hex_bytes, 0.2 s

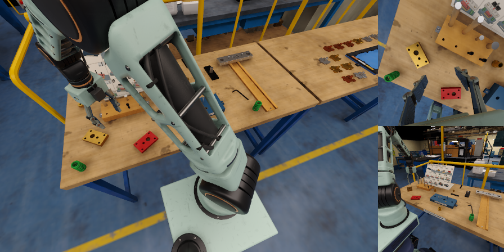R -326 504 365, -1 100 0, 47 0 88, 84. Base. Camera 625, 0 85 53, 100 0 0

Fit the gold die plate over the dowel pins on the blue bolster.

97E64E84B7FA7EC72764F800800800
